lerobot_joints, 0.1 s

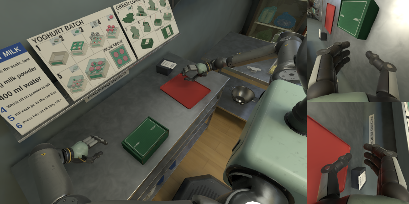R joints 72 87 -112 89 13 36 85, 563 -450 150, 69 63 -36, 41 8 91, 30, tips 0 -24 144, 23 23 146, 0 23 146, -23 23 147. L joints 96 42 -122 59 -48 64 44, 619 258 164, -12 -74 -66, -23 67 -70, 39, tips 0 29 145, 23 -28 146, 0 -28 146, -23 -28 147. Torso joints 762. Base. Camera 189 361 886, 42 -50 -76, -79 -61 -4
{"right_j1.pos": 71.6, "right_j2.pos": 86.8, "right_j3.pos": -111.5, "right_j4.pos": 89.3, "right_j5.pos": 12.9, "right_j6.pos": 36.2, "right_j7.pos": 85.1, "right_grip.pos": 24, "right_thumb_x.pos": 0.0, "right_thumb_y.pos": -24.4, "right_thumb_z.pos": 144.4, "right_index_x.pos": 23.0, "right_index_y.pos": 22.9, "right_index_z.pos": 146.3, "right_middle_x.pos": 0.0, "right_middle_y.pos": 23.1, "right_middle_z.pos": 146.1, "right_ring_x.pos": -23.0, "right_ring_y.pos": 23.0, "right_ring_z.pos": 146.5, "left_j1.pos": 95.5, "left_j2.pos": 41.5, "left_j3.pos": -122.2, "left_j4.pos": 59.4, "left_j5.pos": -47.7, "left_j6.pos": 64.2, "left_j7.pos": 44.2, "left_grip.pos": 31, "left_thumb_x.pos": 0.0, "left_thumb_y.pos": 29.3, "left_thumb_z.pos": 145.0, "left_index_x.pos": 23.0, "left_index_y.pos": -27.7, "left_index_z.pos": 146.3, "left_middle_x.pos": 0.0, "left_middle_y.pos": -27.7, "left_middle_z.pos": 146.3, "left_ring_x.pos": -23.0, "left_ring_y.pos": -27.8, "left_ring_z.pos": 146.7, "t1.pos": 761.9, "forward.pos": 0.0, "left.pos": 0.0, "turn_left.pos": 0.0}

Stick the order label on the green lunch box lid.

{"right_j1.pos": 71.6, "right_j2.pos": 86.8, "right_j3.pos": -111.5, "right_j4.pos": 89.3, "right_j5.pos": 12.9, "right_j6.pos": 36.2, "right_j7.pos": 85.0, "right_grip.pos": 24, "right_thumb_x.pos": 0.0, "right_thumb_y.pos": -24.9, "right_thumb_z.pos": 144.2, "right_index_x.pos": 23.0, "right_index_y.pos": 22.0, "right_index_z.pos": 146.3, "right_middle_x.pos": 0.0, "right_middle_y.pos": 23.4, "right_middle_z.pos": 146.2, "right_ring_x.pos": -23.0, "right_ring_y.pos": 23.4, "right_ring_z.pos": 146.6, "left_j1.pos": 95.5, "left_j2.pos": 41.5, "left_j3.pos": -122.2, "left_j4.pos": 59.3, "left_j5.pos": -47.7, "left_j6.pos": 64.2, "left_j7.pos": 44.2, "left_grip.pos": 32, "left_thumb_x.pos": 0.0, "left_thumb_y.pos": 29.8, "left_thumb_z.pos": 145.1, "left_index_x.pos": 23.0, "left_index_y.pos": -28.0, "left_index_z.pos": 146.1, "left_middle_x.pos": 0.0, "left_middle_y.pos": -27.8, "left_middle_z.pos": 146.3, "left_ring_x.pos": -23.0, "left_ring_y.pos": -28.1, "left_ring_z.pos": 146.7, "t1.pos": 761.9, "forward.pos": -3.0, "left.pos": -48.9, "turn_left.pos": 1.8}
